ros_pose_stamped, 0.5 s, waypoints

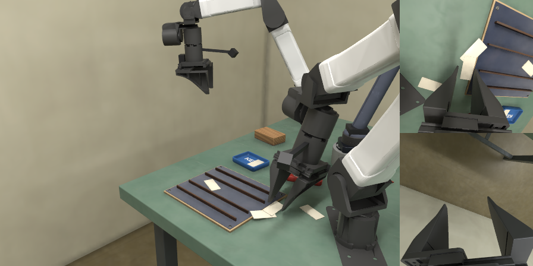R 399 -296 915, -4 0 -100, 3 100 0, 75. L 191 231 823, 28 6 -96, 80 -56 20, 29. Camera 237 858 1212, 16 -92 -37, -99 -16 -2
right_pose: {position: {x: 0.3994, y: -0.2957, z: 0.9148}, orientation: {x: -0.016, y: -1.000, z: -0.002, w: 0.021}}
right_gripper: {position: 0.0750}
left_pose: {position: {x: 0.1913, y: 0.2312, z: 0.8234}, orientation: {x: 0.872, y: 0.467, z: 0.139, w: 0.040}}
left_gripper: {position: 0.0293}

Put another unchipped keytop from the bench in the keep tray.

right_pose: {position: {x: 0.3994, y: -0.2956, z: 0.9148}, orientation: {x: -0.015, y: -1.000, z: -0.002, w: 0.021}}
left_pose: {position: {x: 0.1930, y: 0.2308, z: 0.8160}, orientation: {x: 0.874, y: 0.466, z: 0.135, w: 0.039}}
left_gripper: {position: 0.0265}
